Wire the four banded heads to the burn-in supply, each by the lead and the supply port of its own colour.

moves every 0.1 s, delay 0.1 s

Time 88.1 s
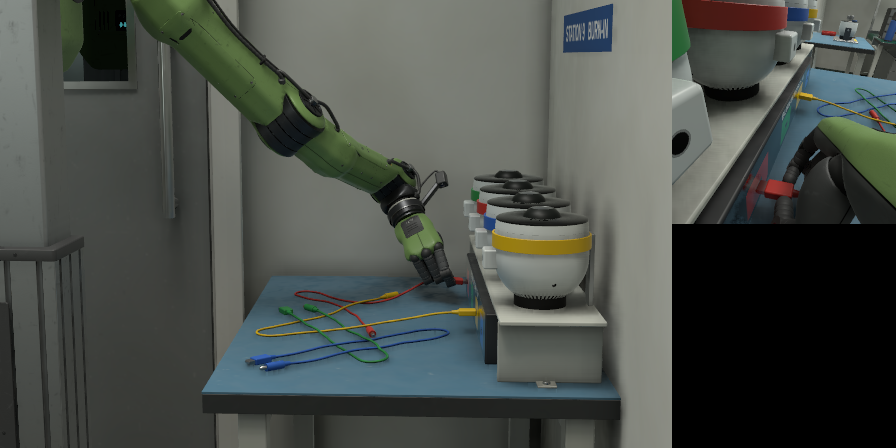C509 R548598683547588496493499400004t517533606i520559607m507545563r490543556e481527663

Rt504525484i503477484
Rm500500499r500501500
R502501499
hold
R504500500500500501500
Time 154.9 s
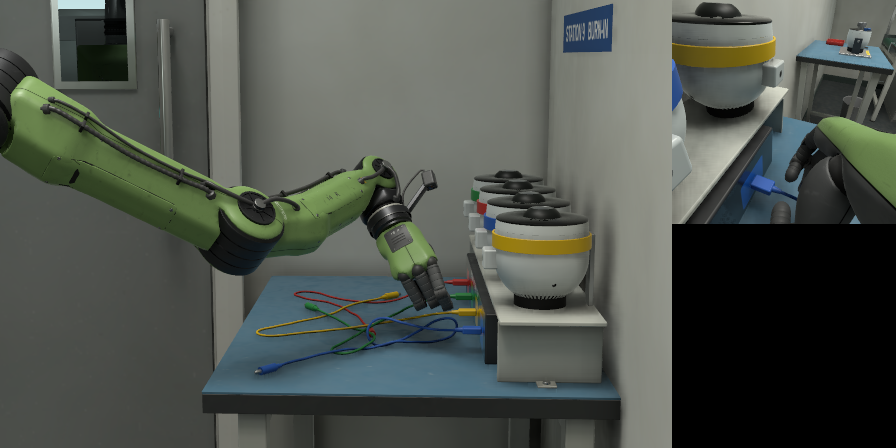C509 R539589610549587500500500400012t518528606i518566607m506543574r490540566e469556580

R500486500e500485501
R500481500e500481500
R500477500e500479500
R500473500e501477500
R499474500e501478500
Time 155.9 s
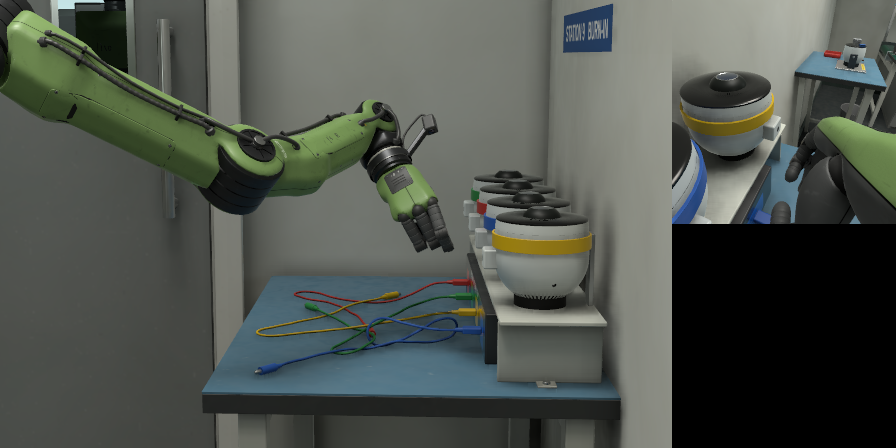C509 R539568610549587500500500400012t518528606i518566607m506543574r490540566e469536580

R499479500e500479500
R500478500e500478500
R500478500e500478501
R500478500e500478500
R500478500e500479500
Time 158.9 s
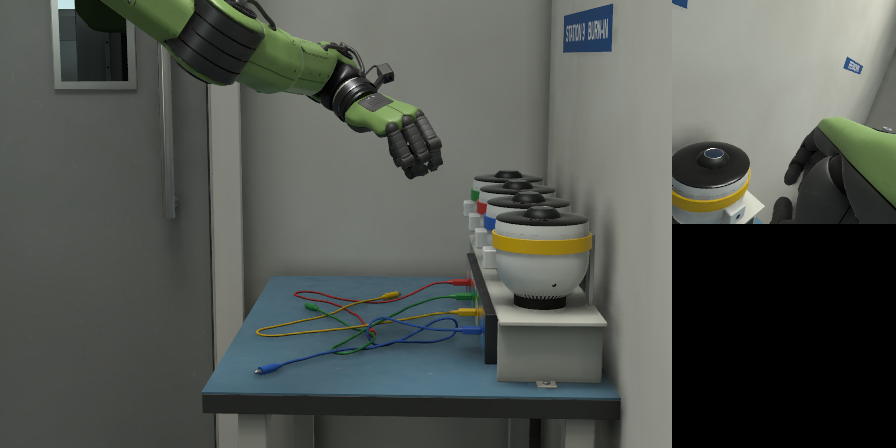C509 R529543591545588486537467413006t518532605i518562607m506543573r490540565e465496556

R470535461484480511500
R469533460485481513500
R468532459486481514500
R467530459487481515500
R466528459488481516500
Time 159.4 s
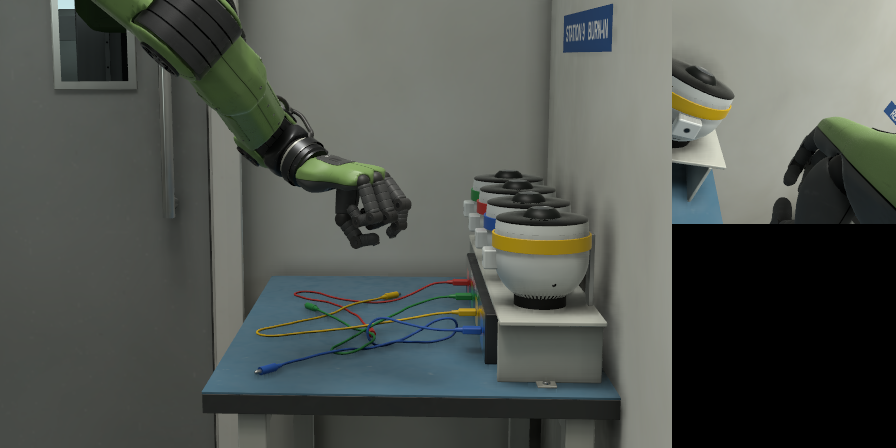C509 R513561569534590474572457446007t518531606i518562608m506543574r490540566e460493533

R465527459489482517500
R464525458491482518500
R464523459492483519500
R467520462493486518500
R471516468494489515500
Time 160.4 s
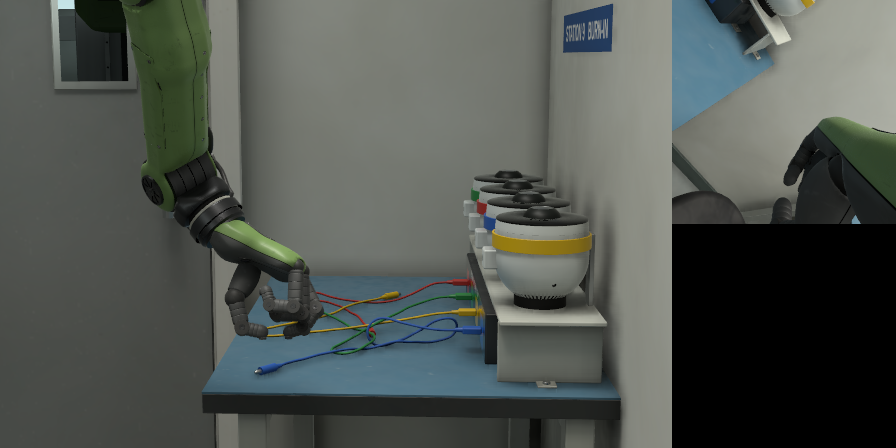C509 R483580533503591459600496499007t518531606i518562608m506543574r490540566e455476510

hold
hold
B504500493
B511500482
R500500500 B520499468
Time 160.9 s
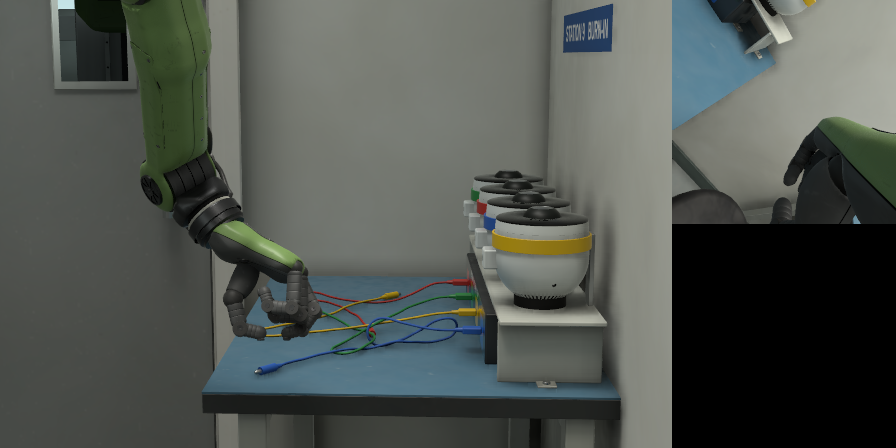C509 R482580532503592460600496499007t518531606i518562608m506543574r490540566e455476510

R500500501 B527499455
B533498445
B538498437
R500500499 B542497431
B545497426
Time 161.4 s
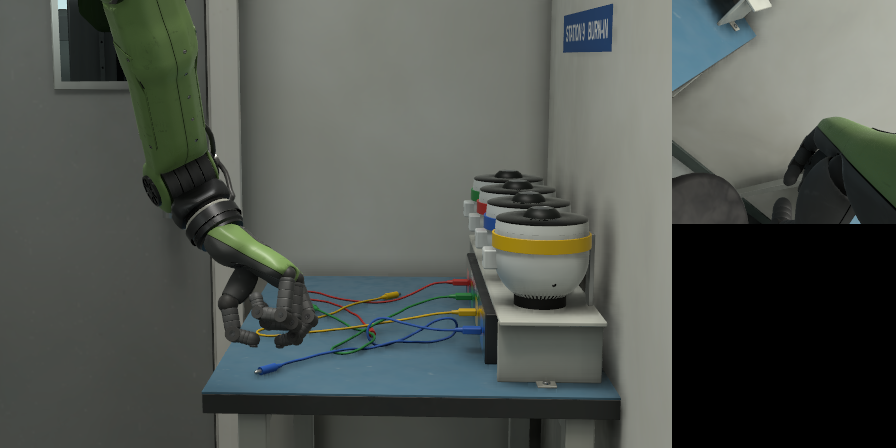C509 R480580524496592460598496481007t518531606i518562608m506543574r490540566e450476507

B547497424
B546497425
B544497426
B541497432
B537498440
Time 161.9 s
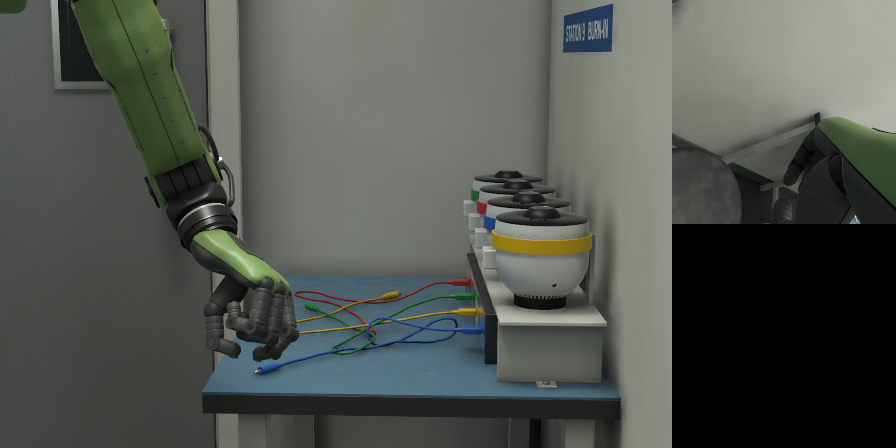C509 R475580513485591463589496454007t518531606i518562608m506543574r490540566e441476504

B531498450
B524499461
B516499474
R499500500 B508499487
R500500501 B502499498
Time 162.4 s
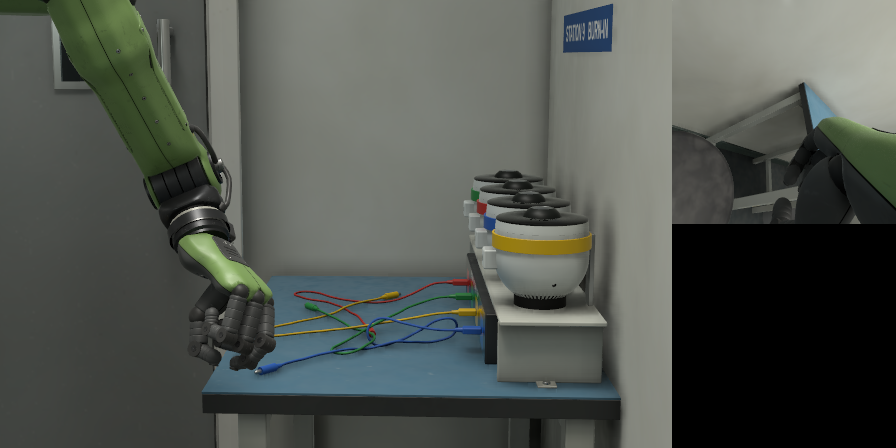C509 R470580506478591466580496440007t518531606i518562608m506543574r490540566e435476504

B499499509
B499499518
B500499527
B500499535
B500499544
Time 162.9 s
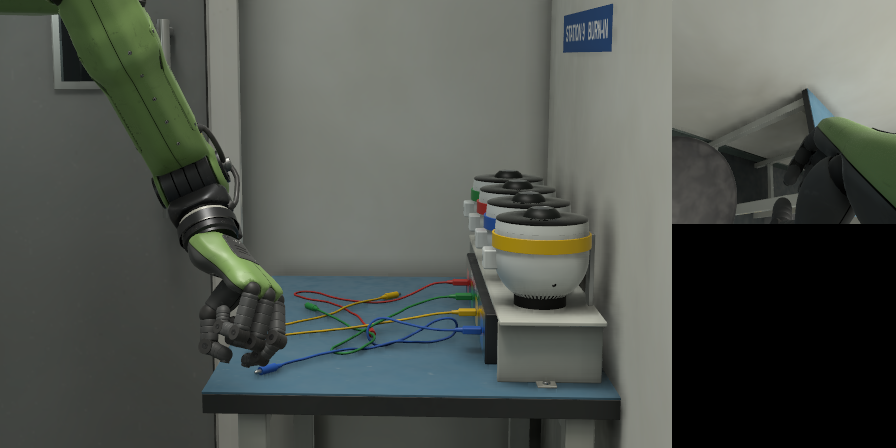C509 R474580511480592465582496443007t518531606i518562608m506543574r490540566e439476507

R500500501 B500499552
R500500501 B500499559
B500499565
B501499570
B501499574
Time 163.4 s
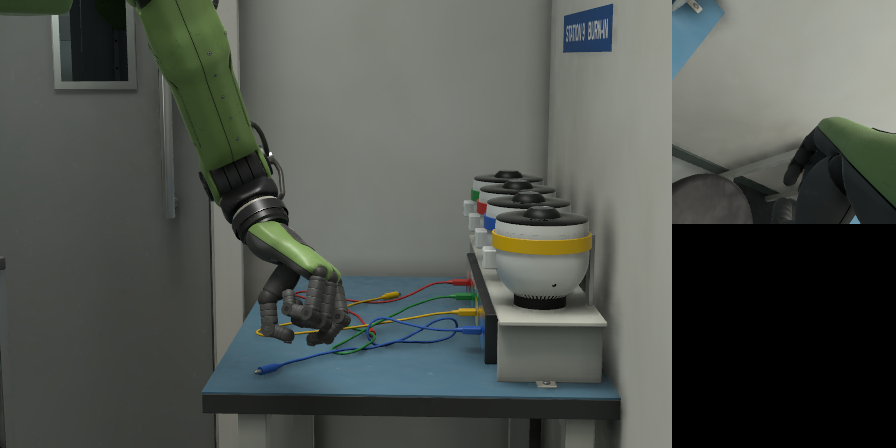C509 R491580532487592462592496461007t518531606i518562608m506543574r490540566e457476521

B500499578
R500499501 B500499581
B501499582
B501499583
B501499583
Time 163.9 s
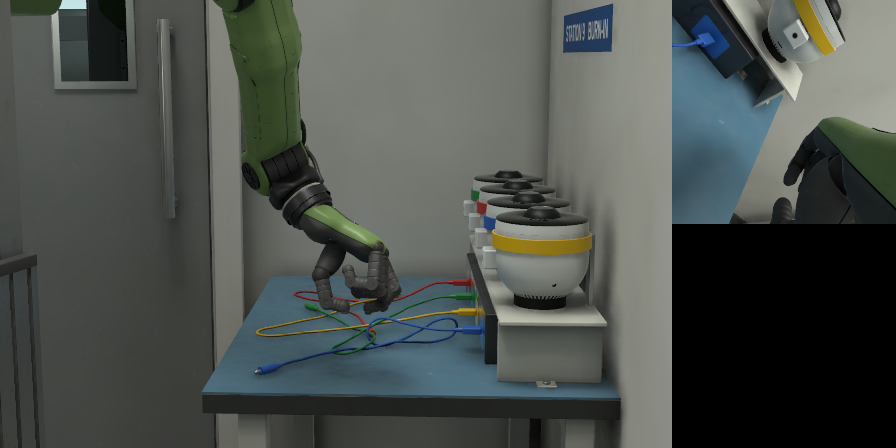C509 R507580567499592460599496489007t518531606i518562608m506543574r490540566e477476547

B500499581
B501499579
B501499574
B501499571
B500499565
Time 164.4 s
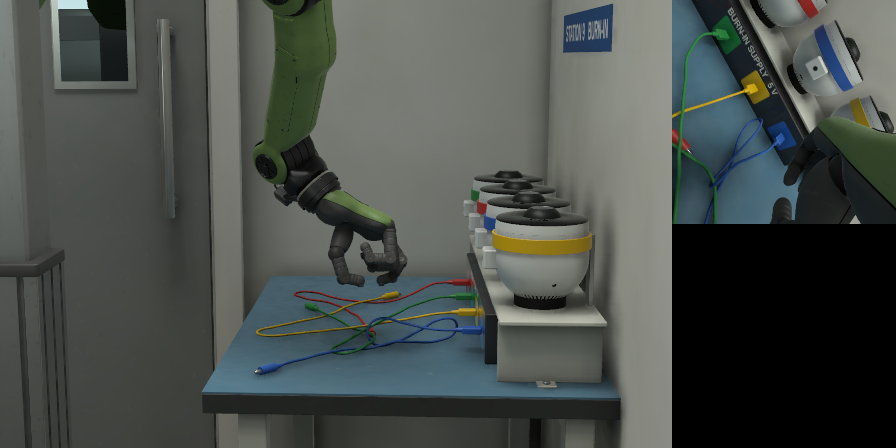C509 R512580606511591461598496519007t518531606i518562608m506543574r490540566e489476578

B501499558
R500500499 B501499551
B501499544
B501499537
B501499527
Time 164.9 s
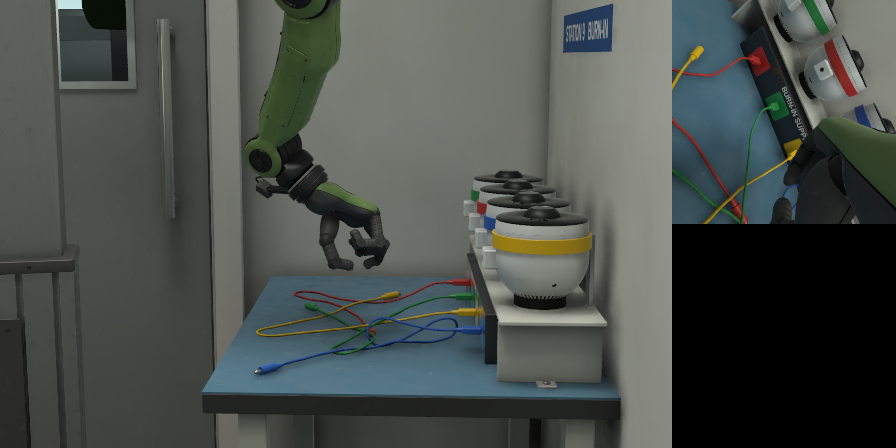C509 R508580634519591464592496539007t518531606i518562608m506543574r490540566e492476602

R500499499 B501499519
B500499509
R501500499
hold
R500500499
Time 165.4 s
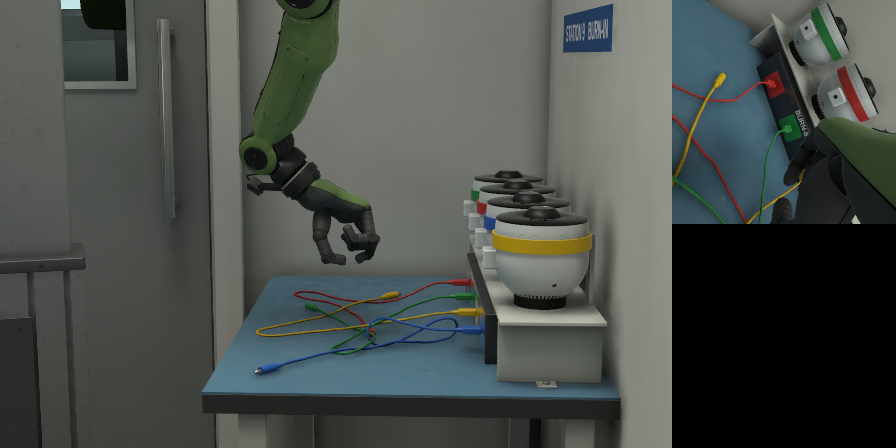C509 R506580642521591465589496545007t518531606i518562608m506543574r490540566e492476609

hold
hold
R500500499 B500500500
R504504491501503500500
R508509481503508501500
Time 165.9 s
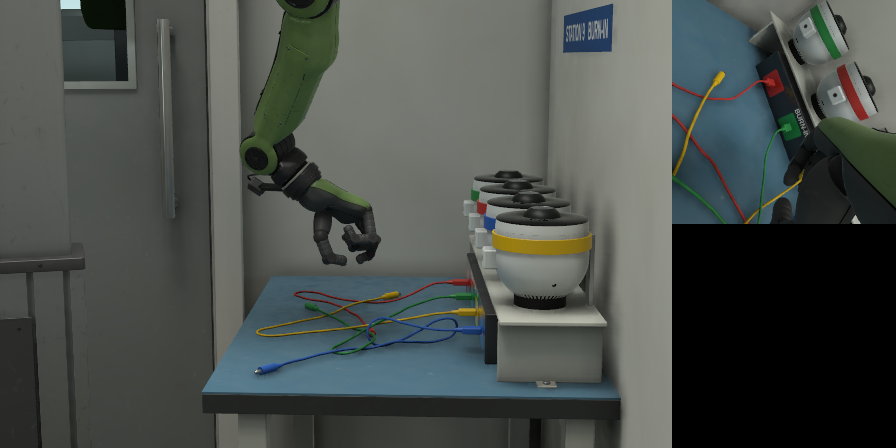C509 R506580641521592465590496544007t518531606i518562608m506543574r490540566e492476608

R513515470504512501500
R515519463505515501500
R514520463507515502500
R511519470508513504500
R506515481508510505500
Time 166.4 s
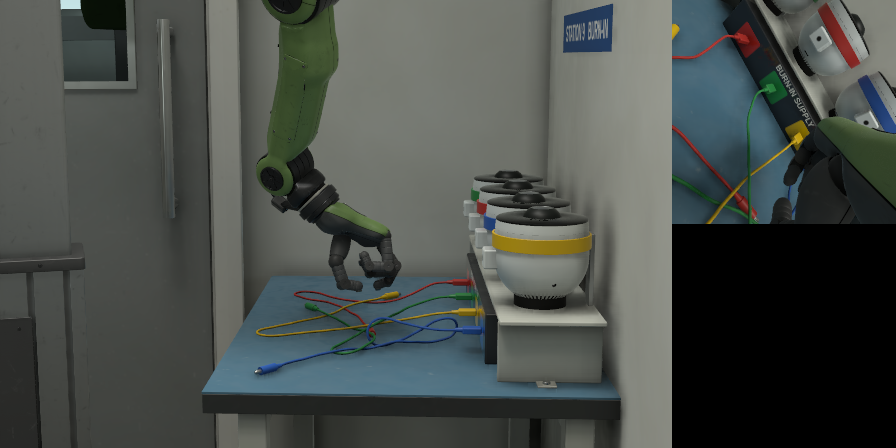C509 R512589626511595470597496524007t518531606i518562608m506543574r490540566e488478601

R503510490507506505500
R501505496504503503500
hold
hold
R500499500500500500500
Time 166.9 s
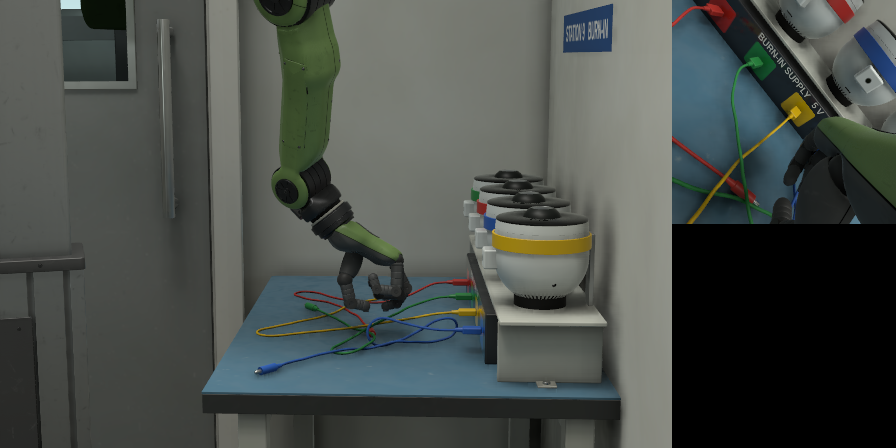C509 R514594621503598479599500513007t518531606i518562608m506543574r490540566e487479598

hold
R500500500
R499501502
R498502509502501500500t500503499i500497499r500500499
R498504518505502500500t500501500i499500500r500500501
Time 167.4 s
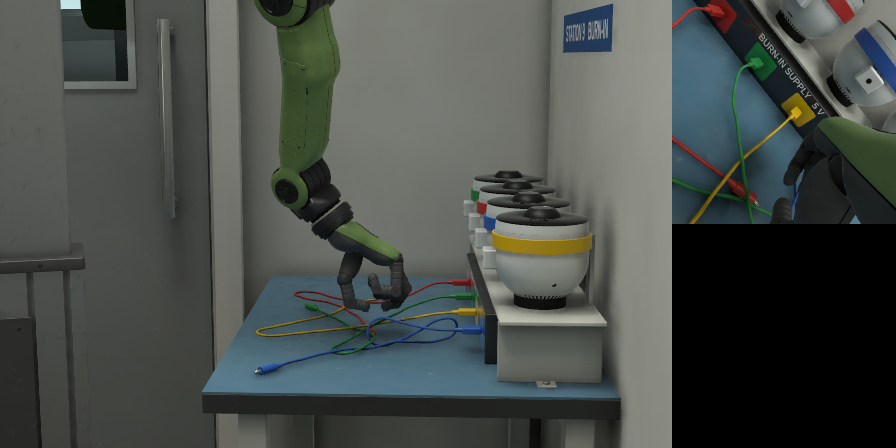C509 R514594621503598479599500513007t518531606i518562608m506543574r490540566e487479598

R497509525505501501500t500504499i500497499m500500499r500500499
R496513529504499501500t500499500i500500501m500500501r500500501
R496514526t500502499i500497499m500500499r500500499
R497514521t500499501i500501501m500500501r500500501
R499513514
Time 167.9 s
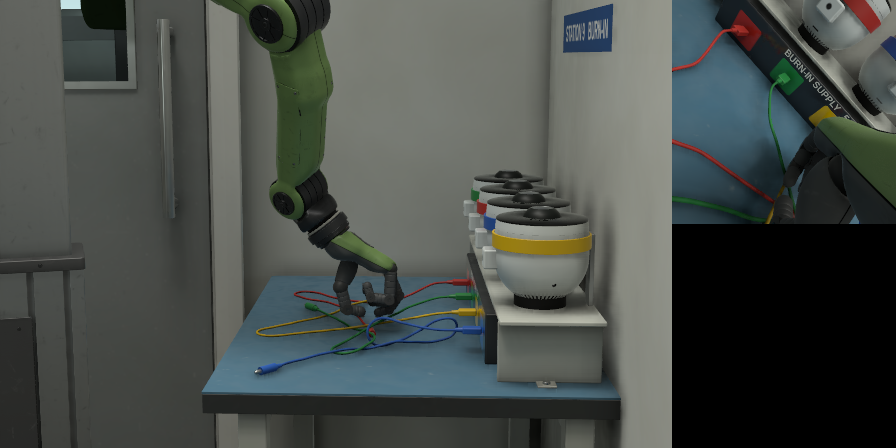C509 R512600635502599486599500513003t518534605i518560607m506543573r490540566e484487601

R500510507
R500506501499501500500
R500503495
R501500489498501500500
R502500483497501499500
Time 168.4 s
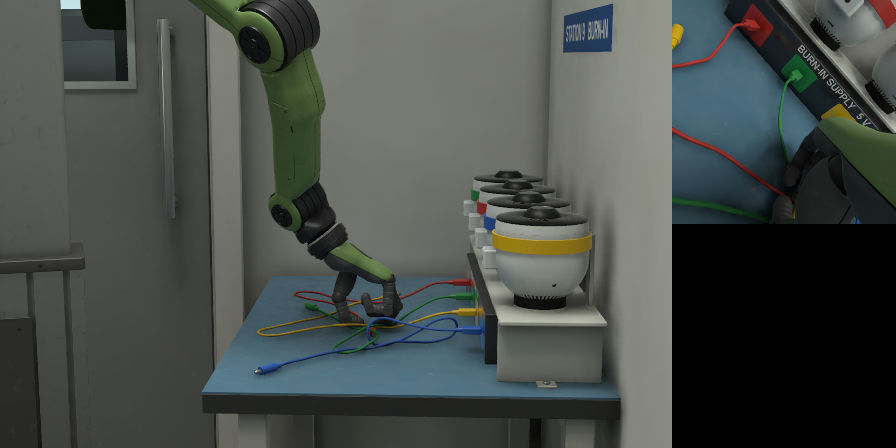C509 R511604636502599485599500512004t518533607i518561608m506543574r490540566e480493602

R502501486i500499499
R501502492
R500503497499500500500
hold
R500503498t499500500
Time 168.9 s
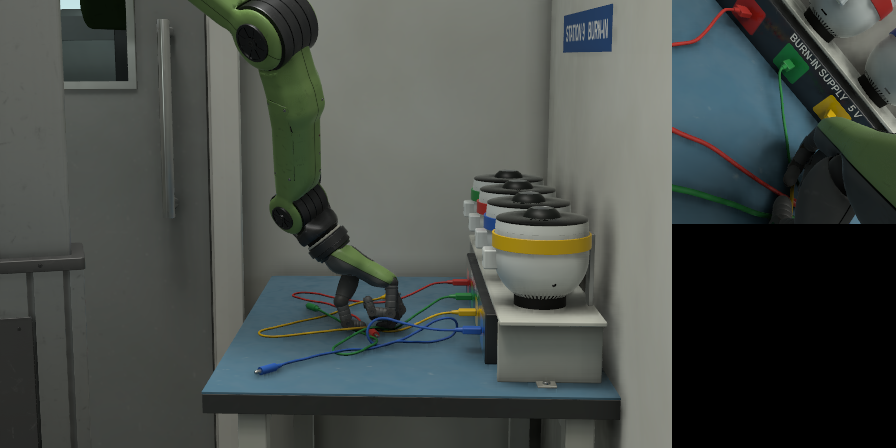C509 R512604631502598481599500511005t518533606i518561607m506543574r490540566e480493601

Rt499504500i500496501
hold
hold
Rt500503500i500496501
Ri500496501
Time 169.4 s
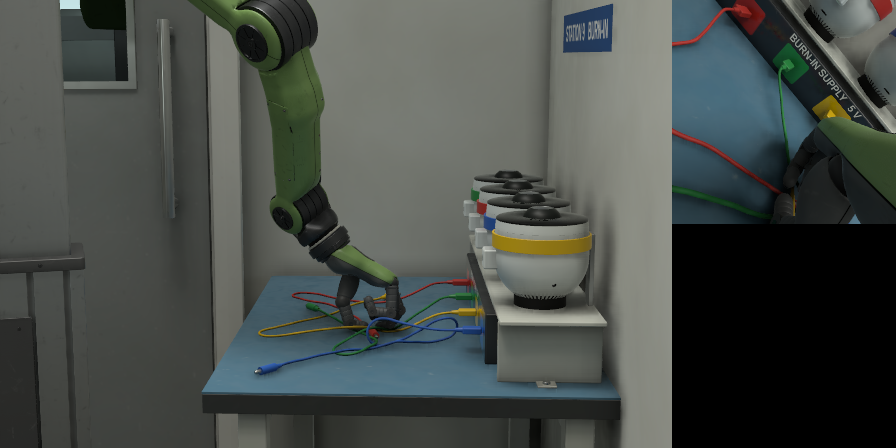C509 R513604631502598481599500511001t517536606i518559607m506543574r490540566e480493601

Rt500498500i500496501
R498503499t500497500i500496501
Ri500495501
hold
Ri500495500
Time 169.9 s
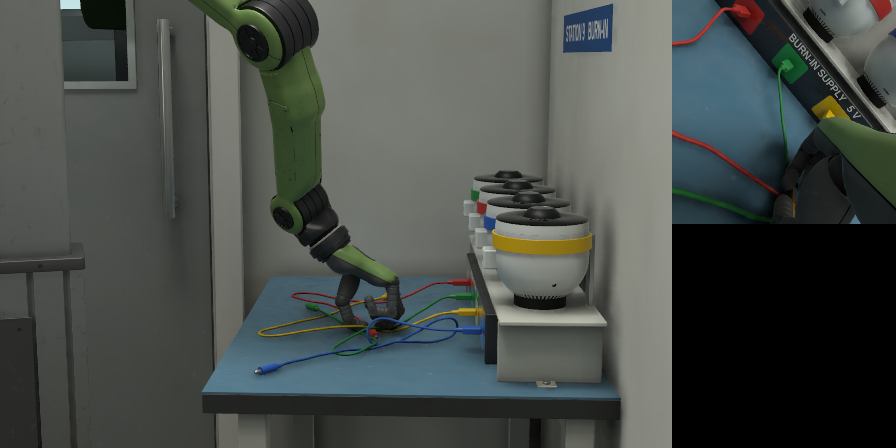C509 R513604631503598481599499511001t517534606i519556608m506543574r490540566e480493601

Ri501495500
hold
Ri501495500
Ri500498500
Rt500505498i500496498m500501499r500500499
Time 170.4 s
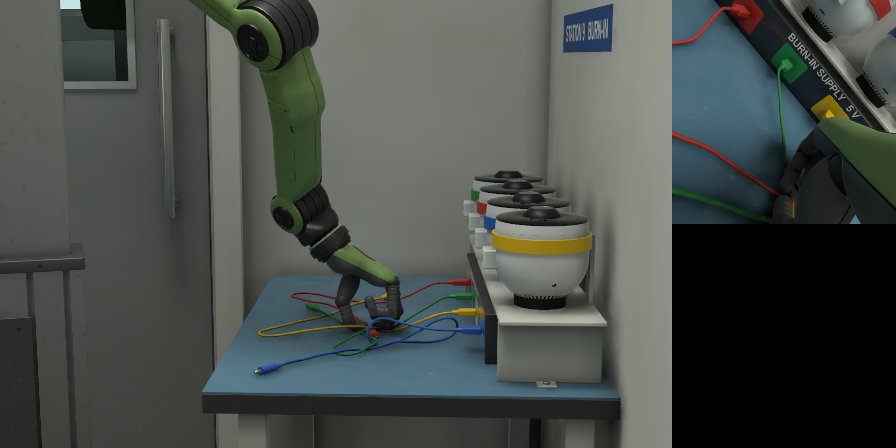C509 R513604631503598481599499511000t517534606i519553608m506543574r490540566e480493601

Rt501509496i501493496m500500497r500500497
Rt501512494i502490494
Rm500500497r500500497
R498502500i502490495m500500497r500500497
R498500501m500500497r500500497
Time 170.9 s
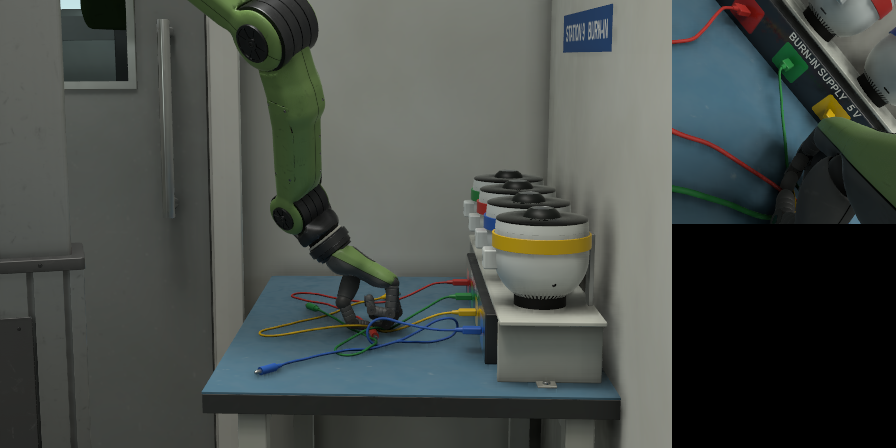C509 R513604631502598481599500511000t518539605i519552606m506543571r490541563e480493601

R497499505501500501500t501509495m500500497r500500497
R497498511502499501500m500500497r500500497
R497498518503499501500t501510495i502489494m500500497
R496498525504499501500t501509496i502491495m500500497r500501497
R496496527505499501500t500505497i501494497m500500497
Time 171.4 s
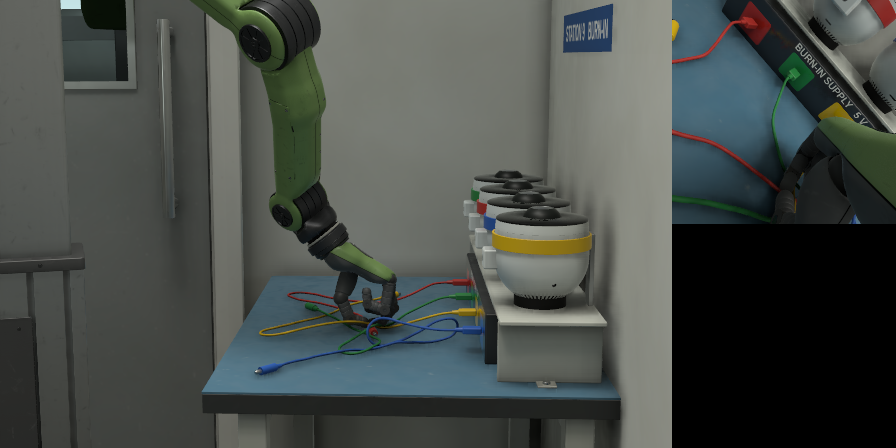C509 R512604636502599485599500512000t518538606i519551607m507543566r490541559e480493602

R497492526506498501500t500505498m500501498
R498486521506498501500i501495497m500501498r500501499
R499480514506499500500m500501499
R499477508505499500500r499501499
R499478504504499500500
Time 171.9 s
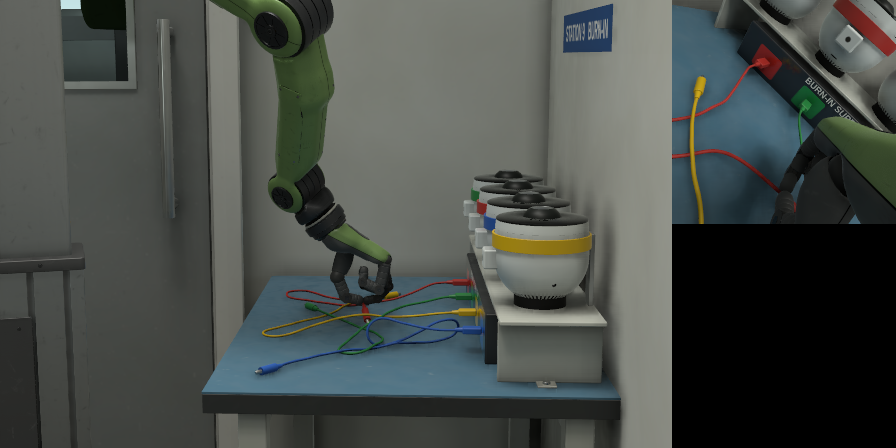C509 R510597648501600495599500515000t518538606i519551608m507545563r490542556e485488605

R499485502
hold
R500498500
hold
hold
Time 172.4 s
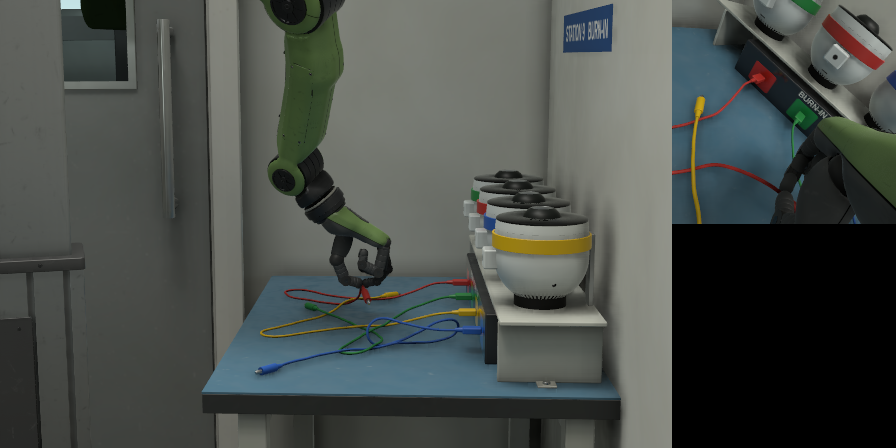C509 R510591649501600498599499515000t518538606i519551608m507545563r489543556e489481607

R500500500500500501500
R499501501499497502500
R499502503498491503500
R498503505496485504500
R497504507494478505500
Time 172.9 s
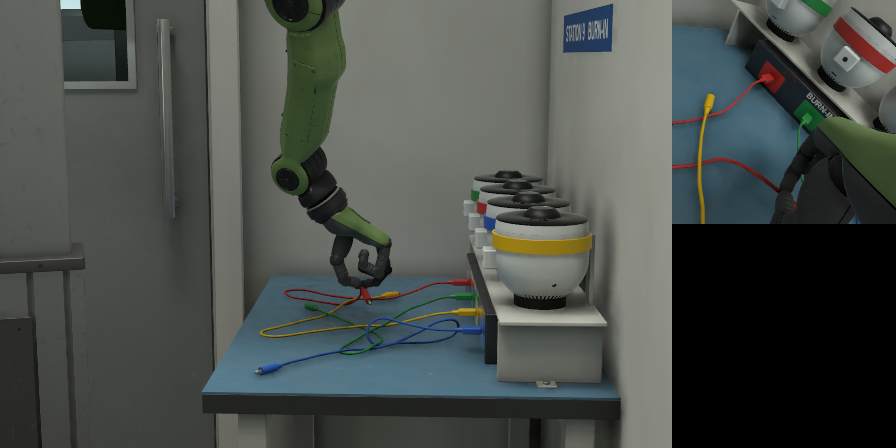C509 R510592649498600496597503524000t518538606i519551608m507545563r489543556e490480608

R496503508493473506500
R496502508494471506500
R497501506495471506500
R497500505496472506500
R497499504497472505500
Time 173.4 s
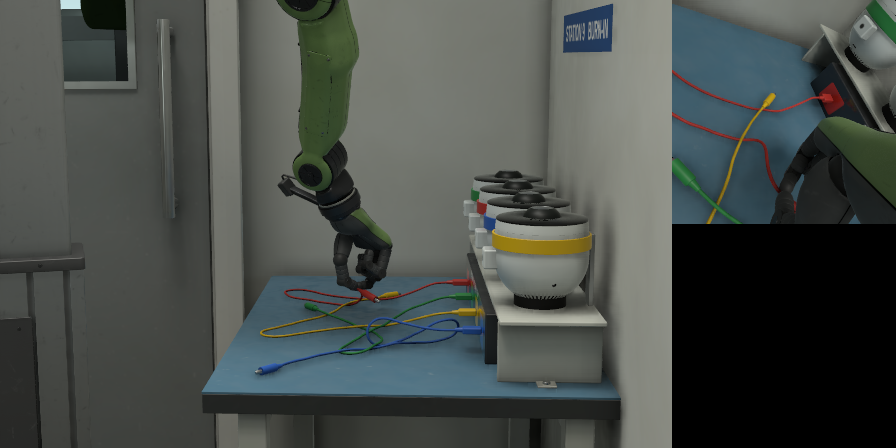C509 R508593652493598482573517567000t518538606i519551608m507545563r489543556e492477611

R498499503498471506500
R499499501500471506500
R499500501502471506500
R499501501504472505500t501506496i502493496
R499503500507472503500t501508496i502492496
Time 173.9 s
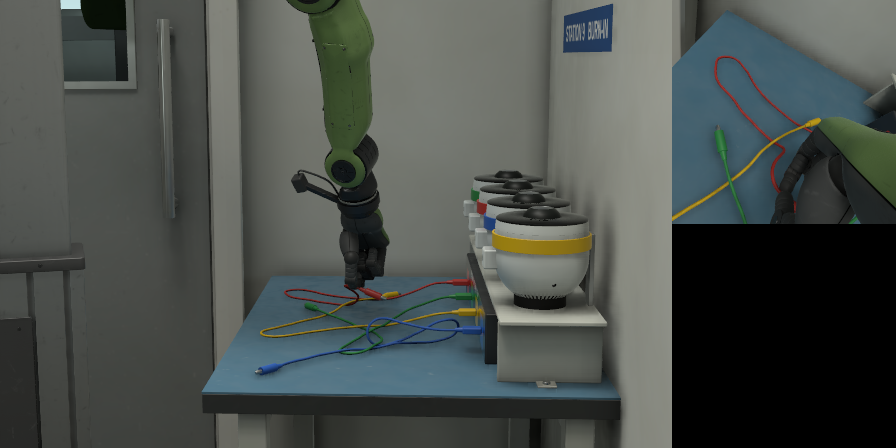C509 R507593653494597478526523594000t518538606i519551608m507545563r489543556e494474613

R499505500509473501500t500509495i500491494
R498507499511476499500t500510495i499491494
R498509499512478497500t501512494i502489493
R499510499512480495500t501512493i502489492
R502512500510488494500
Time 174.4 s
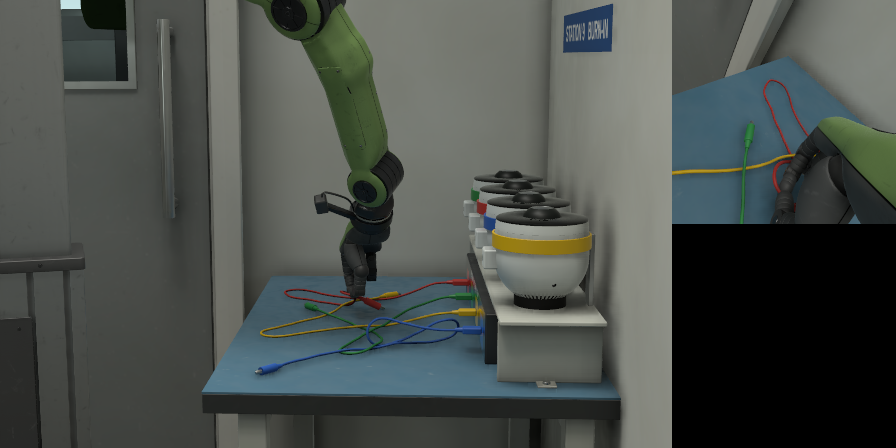C509 R507597654502600495481505598000t518538606i519551608m507545563r489543556e489483610

R507515503505500494500t502512493i503488492
R509515505502506496500t501509495i502491494r500501500
R508512504501506497500t500506497i501494496
R506508502501504498500
R503505501500503499500t501506497
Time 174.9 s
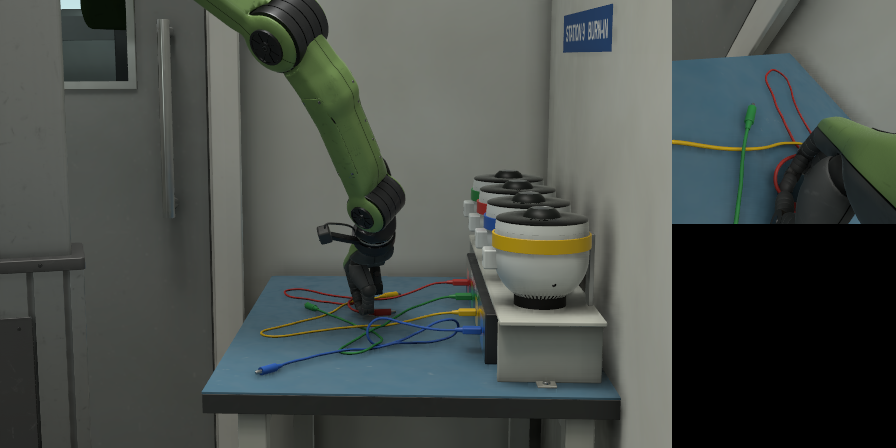C509 R510603656510599503481499598000t517538607i519551608m507545563r489544556e483493610

R501502501500501499500
hold
Rt501507496i502493495
Rt501509496i502492495
Rt501510495i502491494
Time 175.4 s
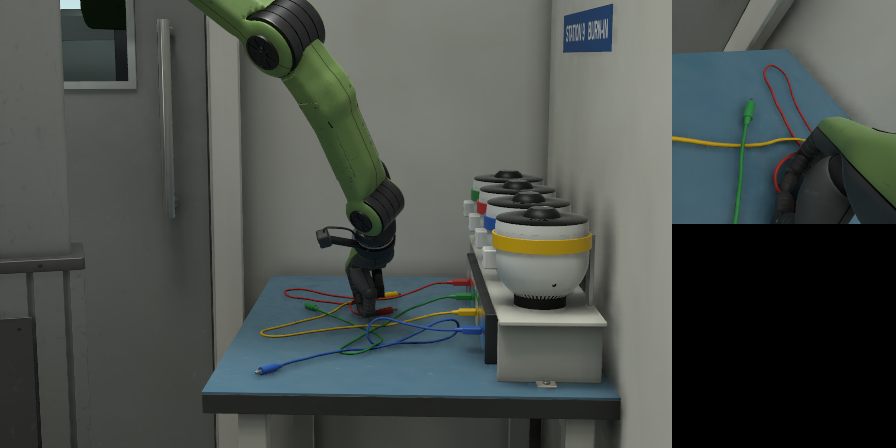C509 R511604656511599503483499599000t518538606i519551608m507545563r489544556e482495610

Rt501511494i502490493
Rt501509495i502492494m500500501r500499501
Rt500503497i500500497m500498503r501498504
R499499500t500495500i499509500m500501507r501498506
R498496500499500501500t500492500i498512500m500500507r501497507
